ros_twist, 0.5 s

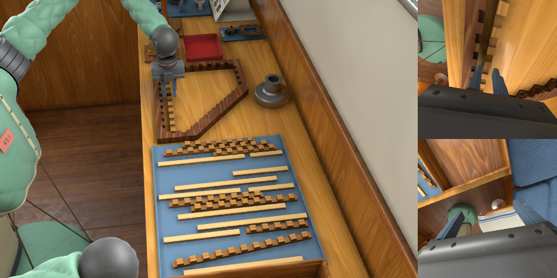R 567 -609 1075, 0 0 -100, 0 -100 0, 110. L 595 296 890, 0 -6 -100, 99 11 0, 23. Base. Camera 706 -941 1871, 2 71 -70, 100 -2 0

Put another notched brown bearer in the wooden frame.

right_twist: {linear: {x: 0.002, y: -0.001, z: -0.002}, angular: {x: 0.00, y: 0.00, z: 0.00}}
right_gripper: {position: 0.110}
left_twist: {linear: {x: 0.070, y: -0.189, z: 0.041}, angular: {x: 0.03, y: -0.01, z: -0.35}}
left_gripper: {position: 0.023}
cmd_vel: {linear: {x: 0.000, y: 0.000}, angular: {z: 0.000}}
